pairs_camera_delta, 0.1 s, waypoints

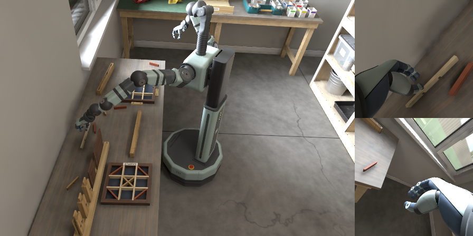R -4 -656 2222, -6 72 69, -87 -38 31, 16, tips 13 25 104, 20 53 105, 5 54 105, -8 34 55. L -556 67 1622, -6 71 70, 100 5 4, 16, tips 12 -25 105, 20 -53 105, 5 -54 105, -8 -34 56. Base. Camera 1277, 7 -72 -69

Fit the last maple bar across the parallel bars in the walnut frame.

R: position x=+0 y=+0 z=+1 rotation rx=+0.0 ry=-0.1 rz=+0.1 grip=+1 thumb thumb_x=+0 thumb_y=+0 thumb_z=+0 index index_x=+0 index_y=+0 index_z=+0 middle middle_x=+0 middle_y=-1 middle_z=+0 ring ring_x=+0 ring_y=+0 ring_z=+0 | L: position x=-5 y=+2 z=-2 rotation rx=-0.1 ry=-0.4 rz=+0.4 grip=+1 thumb thumb_x=+0 thumb_y=+1 thumb_z=+0 index index_x=+0 index_y=-1 index_z=+0 middle middle_x=+0 middle_y=+0 middle_z=+0 ring ring_x=+0 ring_y=+0 ring_z=+0 | base forward=+0 left=+0 turn_left=+0.0
